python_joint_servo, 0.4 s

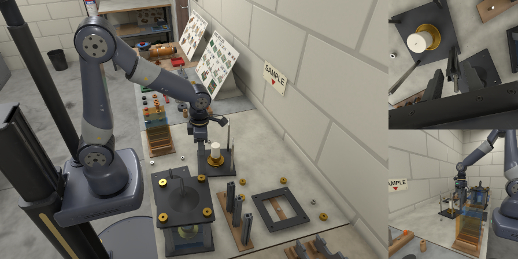R joints 1 21 104 0 55 12, 419 -10 1000, 0 0 -100, -23 -97 0, 39. Torso joints 535. Base. Camera 257 -685 1652, 16 76 -63, 97 -24 -5
arm.servo_j([0.026, 0.362, 1.823, -0.004, 0.956, 0.207])
arm.gripper.move(0.039)
torso.move(0.535)
base.move(0.000, 0.000, 0.000)

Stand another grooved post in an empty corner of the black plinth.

arm.servo_j([0.033, 0.260, 1.733, -0.004, 1.148, 0.209])
